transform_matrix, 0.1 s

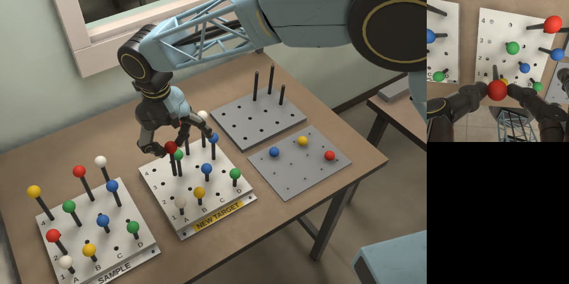R 540 537 1044, 2 -6 -100, 38 -92 6, 25, tips 0 -27 176, 30 94 176, 0 22 178, -30 94 177. Base. Camera -72 576 1762, 63 -15 -76, -25 -97 -2
matrix: 0.924 0.381 0.017 0.540 0.381 -0.922 -0.062 0.537 -0.008 0.063 -0.998 1.044; gripper: 0.025; thumb: 0.000 -0.027 0.176; index: 0.030 0.094 0.176; middle: 0.000 0.022 0.178; ring: -0.030 0.094 0.177
base: 0.000 0.000 0.000

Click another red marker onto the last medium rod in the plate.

matrix: 0.924 0.382 0.016 0.530 0.382 -0.922 -0.057 0.553 -0.007 0.059 -0.998 1.010; gripper: 0.010; thumb: 0.000 -0.018 0.173; middle: 0.000 0.008 0.173
